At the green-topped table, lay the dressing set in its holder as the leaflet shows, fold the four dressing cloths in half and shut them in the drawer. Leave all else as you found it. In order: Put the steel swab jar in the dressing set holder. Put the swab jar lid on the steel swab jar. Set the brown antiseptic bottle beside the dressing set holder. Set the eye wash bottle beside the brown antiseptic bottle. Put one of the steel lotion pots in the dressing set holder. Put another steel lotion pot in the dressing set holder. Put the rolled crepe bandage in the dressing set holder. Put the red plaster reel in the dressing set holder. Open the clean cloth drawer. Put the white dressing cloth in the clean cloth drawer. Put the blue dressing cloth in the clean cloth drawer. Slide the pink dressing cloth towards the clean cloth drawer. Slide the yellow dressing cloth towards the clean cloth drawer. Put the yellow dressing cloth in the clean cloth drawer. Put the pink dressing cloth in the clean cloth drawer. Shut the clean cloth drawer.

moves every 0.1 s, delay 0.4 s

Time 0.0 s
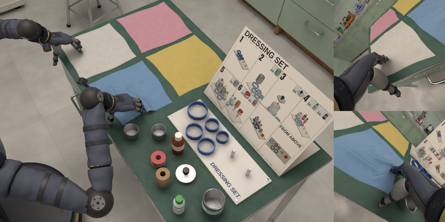C555 R461764433500600500579500562096t515488623i521606624m504606625r487607622l472604602e450751345 L398764505500600499422500438096t515512623i521394624m504394625r487393622l472396602e313749526

hold
R500500500 L500500500
R500500500 L500500500
R500498500 L500498500
R500492500e500492500 L500492500e500492500
R500485500e500485499 L500485500e500485500
R499479500e500480500 L499479499e500480500
R499475499e501478501 L499475499e501478500
R500475500e501477501 L500475500e501477500
R500477500e500478500 L500477500e501478500
R500477500e500478500 L500477500e500478500
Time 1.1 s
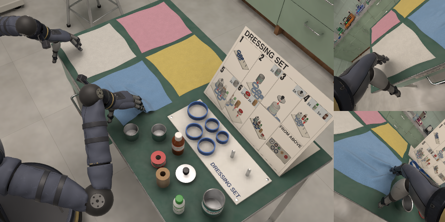C555 R461759433500600500579500562096t515488623i521606624m504606625r487607622l472604602e450748346 L398760505500600499422500438096t515512623i521394624m504394625r487393622l472396602e313745526

R500478500e500478500 L500478500e500478500
R500480500e500479500 L500480500e499479500
R500479500e500479500 L500480500e500479500
R500479500e500479500 L500479500e500479500
R500479500e500479500 L500479500e500479500
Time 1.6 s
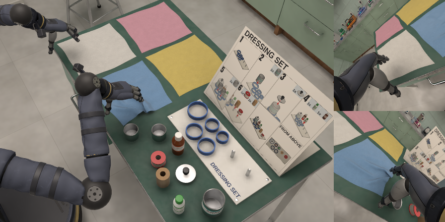C555 R461746433500600500579500562096t515488623i521606624m504606625r487607622l472604602e450736346 L398746505500600499422500438096t515512623i521394624m504394625r487393622l472396602e314733526

R500480500e500479500 L500479500e500479500
R500480500e500480499 L500480500e499480500
R500484500e499482498 L500484500e498482500
R500490500e499487498 L500491500e497487500
hold
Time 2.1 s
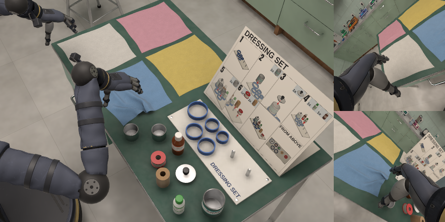C555 R461735433500600500579500562096t515488623i521606624m504606625r487607622l472604602e450724346 L398735505500600499422500438096t515512623i521394624m504394625r487393622l472396602e314721526

hold
L500499500
hold
hold
B503500500
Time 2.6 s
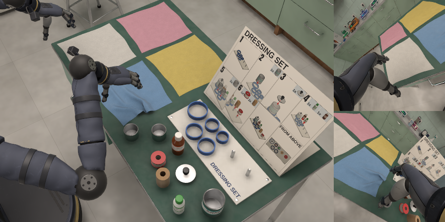C555 R461729433500600500579500562096t515488623i521606624m504606625r487607622l472604602e450716345 L398730505500600499422500438096t515512623i521394624m504394625r487393622l472396602e313713526

B513500500
B529500500
B542500500
B549500500
B547500500
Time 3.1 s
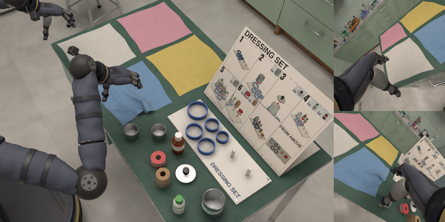C555 R461729433500600500579500562096t515488623i521606624m504606625r487607622l472604602e450716346 L398729506500600499422500438096t515512623i521394624m504394625r487393622l472396602e313713527

B538500500
B523500500
hold
hold
hold
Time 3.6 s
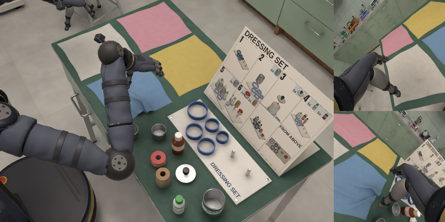C555 R480730448500600499579501562096t515488623i521606624m504606625r487607622l472604602e467716359 L417730521500600499422499438096t515512623i521394624m504394625r487393622l472396602e330713540

hold
hold
hold
hold
hold
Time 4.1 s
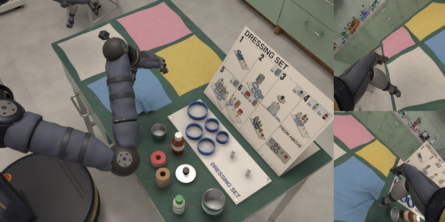C555 R482729450500600500579500562096t515488623i521606624m504606625r487607622l472604602e471716362 L419729522500600499422500438096t515512623i521394624m504394625r487393622l472396602e335713543

hold
hold
hold
Ri501500500r500494501l500499500
Ri502500500m501500500r500467498l502482507
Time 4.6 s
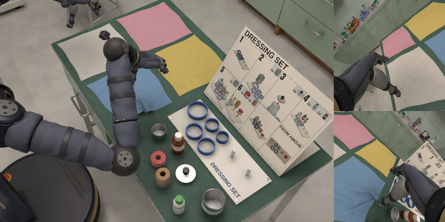C555 R482729450500600500579500562096t515488623i521606624m504606625r487607622l472604602e471716362 L419729522500600499422500438096t515512623i521394624m504394625r487393622l472396602e335713543

Rm502500500r502438474l505451500
Ri502500500r502444453l507437475
Rr503467451l505454453
Rr502492471l503482460
Rl500499479
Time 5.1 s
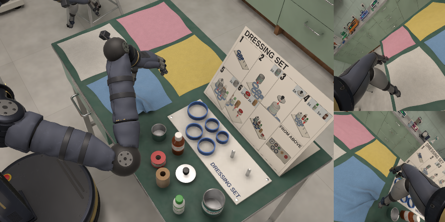C555 R482729450500600500579500562096t515488623i522605624m504606625r487586622l473595607e471716362 L419729522500600499422500438096t515512623i521394624m504394625r487393622l472396602e335713543

Rl501500496
R501500498r500501496l501501496
R503500493500502500500
R508500485500504500500r500500498l500500499
R513499475500506500500r500500499l500500499
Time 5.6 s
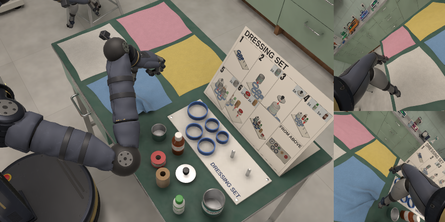C555 R482729450500600500579500562096t515488623i524605624m506606625r490539570l478538562e471716362 L419729522500600499422500438096t515512623i521394624m504394625r487393622l472396602e335713543

R517499467500508500500
R519499462500509500500l500501500
R520500460500510500500
R521499459500510500500
R521499459500510500500
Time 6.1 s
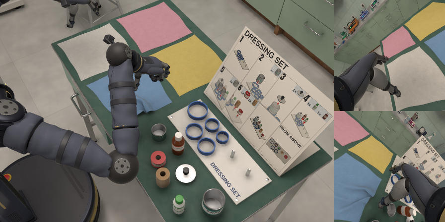C555 R487729442500600500583500556096t515488623i524605624m506606625r490540567l479539560e470715356 L419729522500600499422500438096t515512623i521394624m504394625r487393622l472396602e335713543

R521499459500510500500
R521499459500510500500
R521499459500510500500
R521499459500510500500
R521500460499510500500
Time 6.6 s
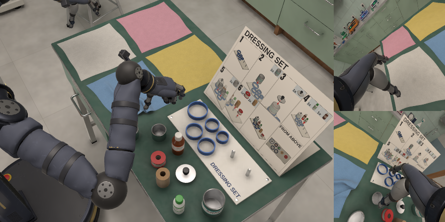C555 R498729420500600500592500540096t515488623i524605624m506606625r490540566l479539560e464709337 L419729522500600499422500438096t515512623i521394624m504394625r487393622l472396602e335713543

R521499460500510500500
R521499459500510500500
R521499459500510499500
R521499459500510499500
R521499459500511500500
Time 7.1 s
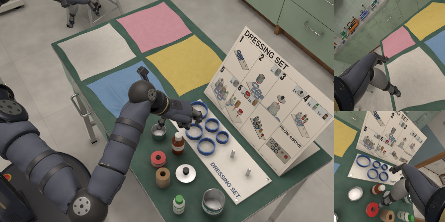C555 R510729398499600500598501522096t515488623i524605624m506606625r490540566l479539560e455699321 L419729522500600499422500438096t515512623i521394624m504394625r487393622l472396602e335713543

R521500460500511500500
R521500460499510500500
R520501460499509500500
R518503464500509500500
R516507469500508499500
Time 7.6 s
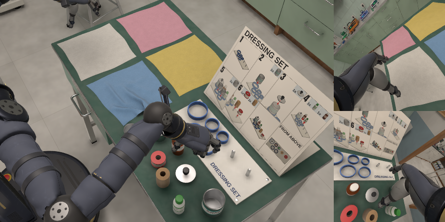C555 R522728376500600501600500502096t515488623i524605624m506606625r490540566l479539560e447689313 L419729522500600499422500438096t515512623i521394624m504394625r487393622l472396602e335713543

R512512474500506499500
R509516479500505500500
R507518483500504500500
R507519486499503500500
R505515488499502500500
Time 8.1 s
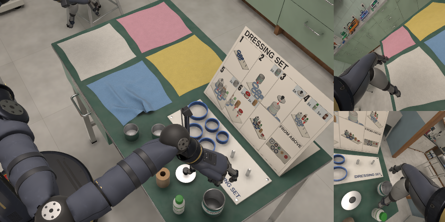C555 R533731357500600500599500486096t515488623i524605624m506606625r490540566l479539560e444685311 L419729522500600499422500438096t515512623i521394624m504394625r487393622l472396602e335713543

R503510493500502499500
R502505495
hold
hold
hold
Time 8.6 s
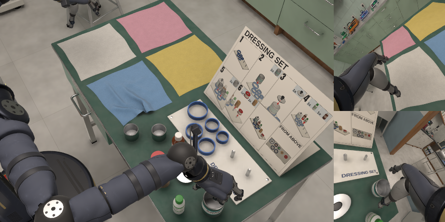C555 R536739348499600500598501480096t515488623i524605624m506606625r490540566l479539560e444684310 L419729522500600499422500438096t515512623i521394624m504394625r487393622l472396602e335713543

R499502500t500505501i500494501m500495500
R499505500
R499509500m500495500
R499513501t500505501i500498500m500499500
R499516501t500502500i500499500m500498500
R499517500i500501500
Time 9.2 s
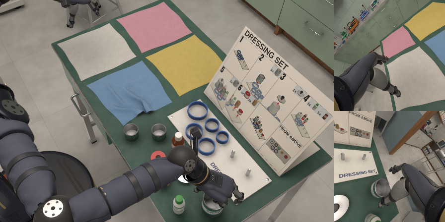C555 R537741347500600500598500479096t515490624i524602625m506604625r490540566l479539560e443684310 L419729522500600499422500438096t515512623i521394624m504394625r487393622l472396602e335713543

R499515499i500501500
R499514499
R499510500
R500506500
hold
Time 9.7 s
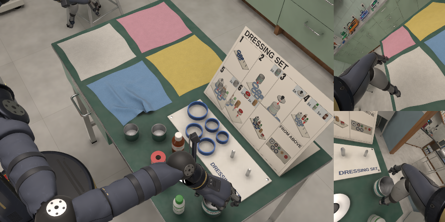C555 R536749348500600500598500479090t515495624i524599625m506600625r490540566l479539560e444685311 L419729522500600499422500438096t515512623i521394624m504394625r487393622l472396602e335713543

hold
R499500500
hold
Rt500506500i500496500m500496500
Rt500513500i500488500m500488500
Rt500513500i500488500m500488500
Rt500513500i500489500m501488500
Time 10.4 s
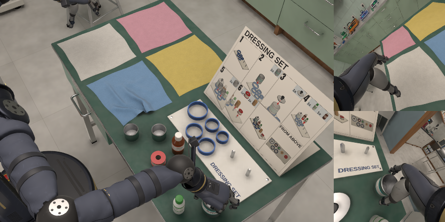C555 R536753347500600500598500479090t515495624i524600625m506600625r490540566l479539560e444685311 L419729522500600499422500438096t515512623i521394624m504394625r487393622l472396602e335713543

Rt500506500i500490500m501489500
Rt500501500i500495500m500495500
Rt500504500i500499500m500499500
Rt500514499i499498500m500497499r500500498l500500498
Rt501522498i499494500m500494499r500500497
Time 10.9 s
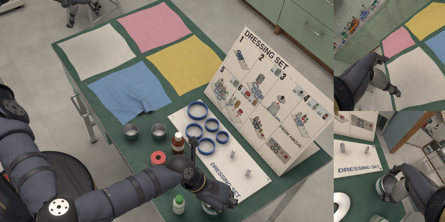C555 R536753347500600500598500479062t515508624i524586626m506586625r490540566l479539560e444685311 L419729522500600499422500438096t515512623i521394624m504394625r487393622l472396602e335713543

Rt501523497i499491499m500491498l501500497
Rt501522497i499489499m500489498r500500497
Rm500488498r500500497l501501497
hold
Rr500500497l500500498
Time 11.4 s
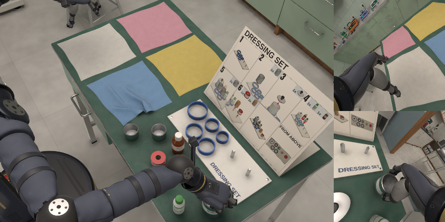C555 R536753347500600500598500479059t515511624i524584626m506585625r490540564l479539558e444685311 L419729522500600499422500438096t515512623i521394624m504394625r487393622l472396602e335713543

Rr500500497l500500498
R500499500
R500495500r500501497l500500498
R500490501
R500482501l500501498
R500474501
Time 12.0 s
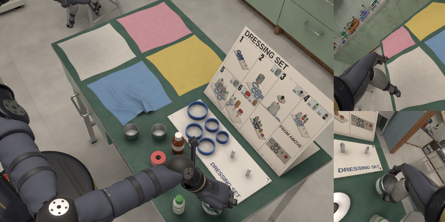C555 R536753347500600500598500479059t515510624i524584625m506584625r491540559l479540554e444685311 L419729522500600499422500438096t515512623i521394624m504394625r487393622l472396602e335713543

R500470503r499501499
R500470506500499500500
R499476514500497501500
R498482524500496501500r500502499
R498490534500495500500
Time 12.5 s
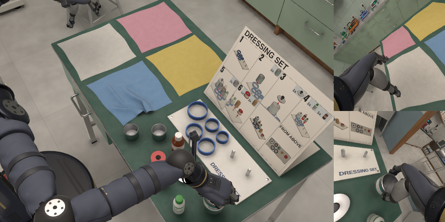C555 R536744348500600500598500479059t515511624i524584625m506584625r491541557l479541551e444684310 L419729522500600499422500438096t515512623i521394624m504394625r487393622l472396602e335713543

R498495541500493500500
R497498545500492500500
R496498547500492500500
R497498547500492500500
R497499547500492500500
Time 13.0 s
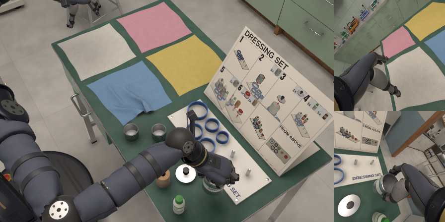C555 R535734360500600500599500486059t515511624i524584625m506584625r490543556l478541551e446688312 L419729522500600499422500438096t515512623i521394624m504394625r487393622l472396602e335713543

R497499547500493500500e519519526
R497499547500493500500
R497499547500492500500
R496500547500492500500
R496499547500492499500
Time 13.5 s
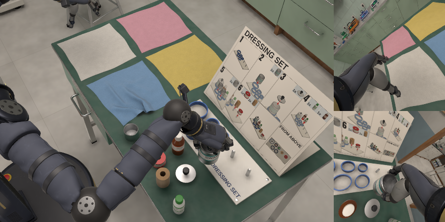C555 R533734385500600500600500501059t515511624i524584625m506584625r490543556l478541551e456702323 L419729522500600499422500438096t515512623i521394624m504394625r487393622l472396602e335713543

R497498547500492499500
R497499546501492500500
R497500545501493500500
R497503540500494500500
R497506533500494500500
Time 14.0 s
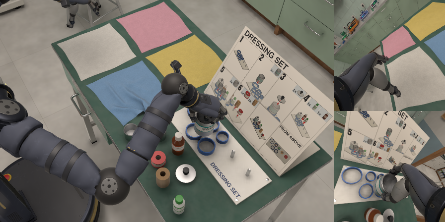C555 R531733411500600500599500516059t515511624i524584625m506584625r490543556l478541551e466710340 L419729522500600499422500438096t515512623i521394624m504394625r487393622l472396602e335713543

R498511524501495500500
R498515517500497499500
R499516511500498499500
R499515509
R499511506
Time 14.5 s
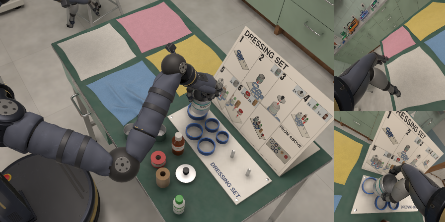C555 R529735433500600500596500528059t515511624i524584625m506584625r490543556l478541551e471713357 L419729522500600499422500438096t515512623i521394624m504394625r487393622l472396602e335713543

R499506504500499500500t502522497l500501500
R499503502
hold
hold
hold
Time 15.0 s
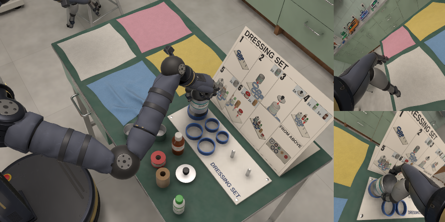C555 R529743438500600500595500531059t515511624i524584625m506584625r490543556l478541551e471717360 L419729522500600499422500438096t515512623i521394624m504394625r487393622l472396602e335713543

R500501499
R500503499
R499506499
R499508499e498507500
R500509500
R500509500
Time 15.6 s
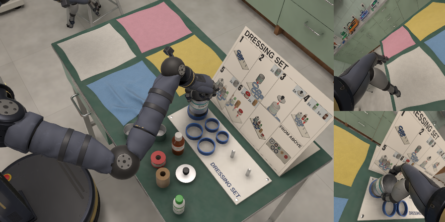C555 R529744438500600500595500531059t515511624i524584625m506584625r490543556l478542551e471717360 L419729522500600499422500438096t515512623i521394624m504394625r487393622l472396602e335713543

R499509500
R499508500
R500506500
R500504500
hold
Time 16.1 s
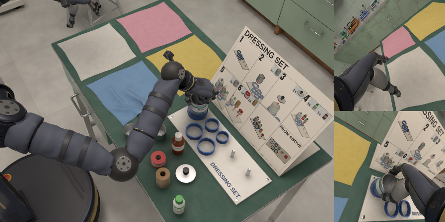C555 R529749438500600500595500531059t515511624i524584625m506584625r490543556l478542551e470720360 L419729522500600499422500438096t515512623i521394624m504394625r487393622l472396602e335713543

hold
R500501500t501511499i500495500m500494499
Rt500499500i500499500m500499500
Rt500499500i500502500m500502500
Rt500498500i500503500m500503500
Rt500497500i500504500m500504500
Rt500492500i500508500m500507500r500499502l500499501
Rt500489500i500509500m500509500r500496503l501498505
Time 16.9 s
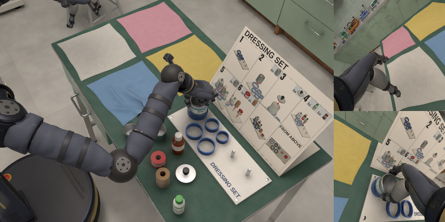C555 R529751438500600500595500531061t515509624i524584625m506585625r490543556l478542551e469721360 L419729522500600499422500438096t515512623i521394624m504394625r487393622l472396602e335713543

Rr500499505l500499503
Rt500496500r500499504l501498505
Rr500501505l500499504
Rr500499505
Rr500499504
Rr500500502l501500501
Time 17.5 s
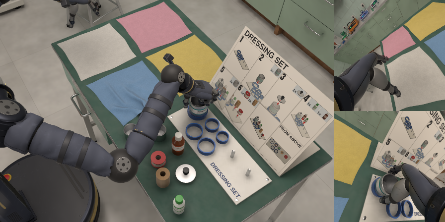C555 R529752438500600500595500531082t515498624i524595625m506595625r490540559l478540554e469721360 L419729522500600499422500438096t515512623i521394624m504394625r487393622l472396602e335713543

Rr500500501l501500501
hold
R500497500
R500492500
R500485499
R500479499
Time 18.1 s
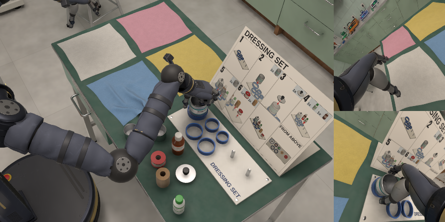C555 R529751438500600500595500531084t515497624i524596625m506596625r490540566l479539559e469721360 L419729522500600499422500438096t515512623i521394624m504394625r487393622l472396602e335713543

R500478500
R499482500
R499489500
R500495500
hold
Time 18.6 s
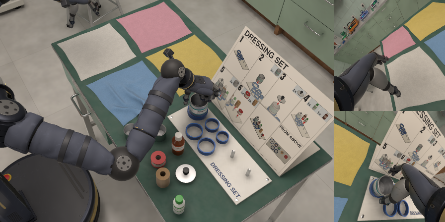C555 R529744438500600500595500531084t515497624i524596625m506596625r490540566l479539559e470718360 L419729522500600499422500438096t515512623i521394624m504394625r487393622l472396602e335713543

hold
hold
R499497496500501500500t500509500i500492500m500491500
R497492491500503500500t500513500i500488500m500488500
R495485482500504500500t500512500i500488500m500488500
R493480473500506500500t500512500i500489500m500488500
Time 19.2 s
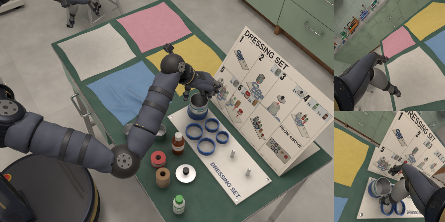C555 R529740438500600500595500531084t515497624i524596625m506596625r490540566l479539559e471716361 L419729522500600499422500438096t515512623i521394624m504394625r487393622l472396602e335713543

R491481466500508500500t500503500i500499500m500498500
R491486462500508501500t500510499i499496499m500496499r500500498l500500499
R491493458500509501500t500503500i500497500m500497500r500500501l500500501
R491498455500510500500t500503500i500497500m500497500r499500500l500499500
R491500454500510500500t500509499i500493500m500493499r500500498l500500499
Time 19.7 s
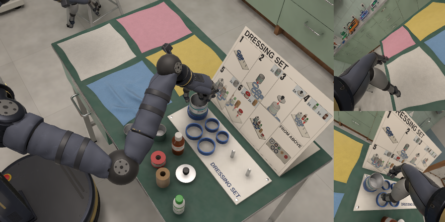C555 R526733429500600500597499524054t515512624i524581626m506581625r490540566l479539559e470714355 L419729522500600499422500438096t515512623i521394624m504394625r487393622l472396602e335713543

R492500455500510501500t500502500i500499500m500499500r499500500l501500500
R492501455500510501500t500498500r500500501l500500501
R491501455499510500500l500500501
R491502456499510500500
R492504460500509501500
